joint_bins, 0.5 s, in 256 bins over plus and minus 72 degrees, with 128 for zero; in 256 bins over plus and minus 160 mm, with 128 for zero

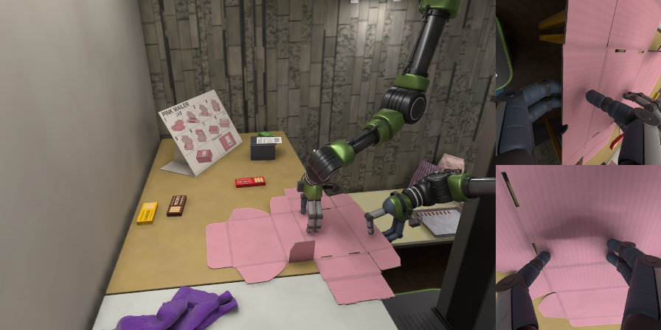R joints -26 14 66 -37 -95 -60, 520 -92 20, 8 1 -100, 0 100 2, 84, tips 0 -52 146, 12 50 147, -12 50 147. L joints -69 -18 83 -84 -64 -69, 351 15 7, 56 0 -83, 83 0 56, 21, tips 0 19 129, 12 -19 131, -12 -19 131. Torso joints 755. Base. Camera 809 766 643, -11 -90 -43, -99 14 -4

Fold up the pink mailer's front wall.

128 128 128 128 128 128 186 128 128 128 128 129 127 128 128 128 146 127 147 147 142 97 38 128 128 128 128 130 127 128 129 128 128 128 128 128
